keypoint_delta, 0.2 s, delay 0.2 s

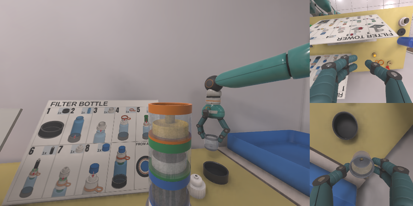R 253 182 450, -1 100 0, -70 0 71, 48, tips 0 -33 145, 12 32 146, -12 32 146. L -477 -58 146, 1 100 0, -100 1 1, 17, tips 0 17 144, 12 -17 146, -12 -17 146. Base. Camera 282, 0 7 100, 100 0 0

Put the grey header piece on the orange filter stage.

R469440452490499511511499489t500525492i500480495m500482495 L500500500507501500493501500t500501501i500500501m500500501 B500500500
